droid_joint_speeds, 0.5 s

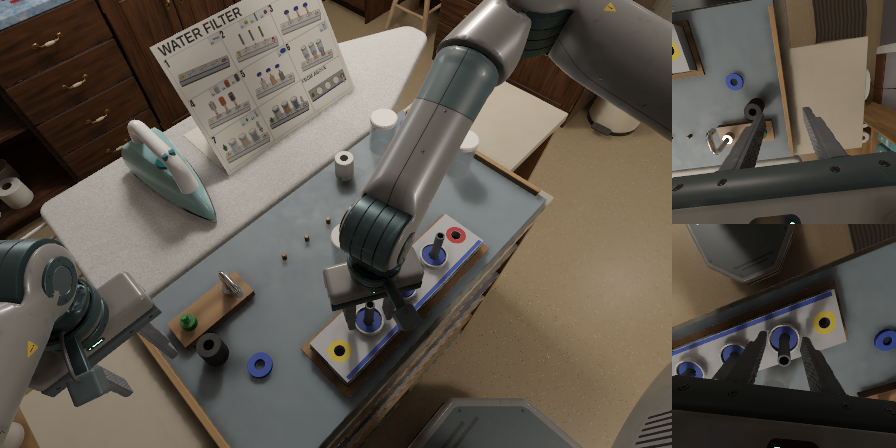R joints 102 3 -110 109 -85 68 -48, 461 84 76, 0 0 -100, 49 87 0, 53. L joints 110 56 -110 100 -80 85 -138, 601 377 176, 0 0 -100, 0 100 0, 58. Torso joints 745. Base. Camera 304 285 738, 41 -37 -83, -70 -71 -3

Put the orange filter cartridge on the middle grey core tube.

[0.10, 0.31, 0.10, -0.04, 0.16, 0.16, -0.65, 0.55, 0.00, 0.00, 0.00, 0.00, 0.00, 0.00, 0.00, 0.54, 0.000, 0.000, 0.000, 0.000]
